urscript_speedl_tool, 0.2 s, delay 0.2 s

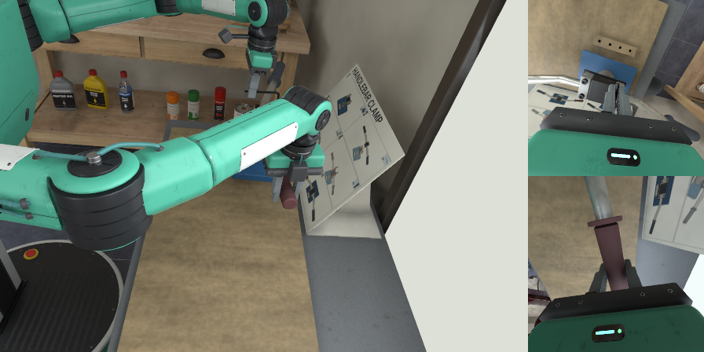R 116 551 581, -1 100 -1, 98 1 19, 32. L 30 488 891, -7 100 -2, -14 1 99, 5. Base. Camera 699, 8 65 75, 99 -13 0

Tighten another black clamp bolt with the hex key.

speedl(in_tool([-0.002, 0.000, 0.000, 0.00, 0.00, 0.00]), a=5) # right
rq_move(254) # right
speedl(in_tool([-0.093, -0.149, -0.019, 0.02, -0.09, -0.72]), a=5) # left
rq_move(255) # left
set_base([0.000, 0.000, 0.00])
